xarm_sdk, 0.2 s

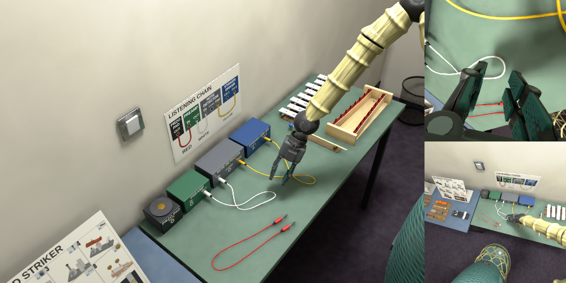R 640 -111 92, 16 43 -89, -90 -31 -31, 36. Camera 142 693 1133, 53 -52 -67, -75 -66 -9
arm.set_servo_cartesian([640.1, -110.6, 92.1, -161.0, 20.0, -64.6])
arm.set_gripper_position(271)

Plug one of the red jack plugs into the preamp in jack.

arm.set_servo_cartesian([618.1, -71.6, 90.9, -166.7, 18.7, -75.0])
